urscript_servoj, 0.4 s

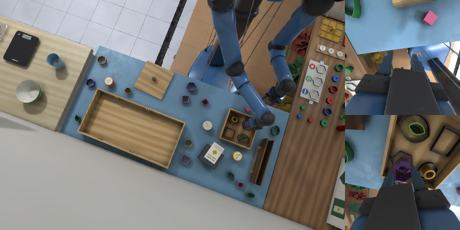R joints -32 40 57 0 -98 20, 574 95 76, 0 0 -100, 21 -98 0, 43. L joints -3 -3 123 0 -113 -34, 422 198 87, 13 -1 -99, -60 -80 -7, 48. Torso joints 731. Base. Camera 739 -398 1371, -15 -1 -99, -5 100 0
servoj([-0.5616, 0.7040, 1.0031, -0.0007, -1.7019, 0.3496]) # right
rq_move(137) # right
servoj([-0.0482, -0.0480, 2.1456, 0.0051, -1.9652, -0.5969]) # left
rq_move(124) # left
set_torso([0.731])
set_base([0.000, 0.000, 0.0000])

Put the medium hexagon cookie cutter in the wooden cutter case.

servoj([-0.5623, 0.7107, 0.9893, -0.0009, -1.6949, 0.3502]) # right
rq_move(163) # right
set_base([0.000, 0.000, 0.0004])
